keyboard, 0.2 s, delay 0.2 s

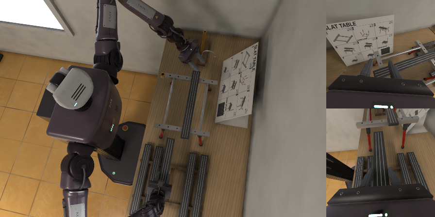R -86 1360 100, 15 70 70, 98 0 -20, 43. L 110 1222 646, 58 71 -40, -56 -1 -83, 45. Base. Camera 1541, -6 95 32, 100 6 0

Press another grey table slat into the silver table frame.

R> d9 r18 w39 x10
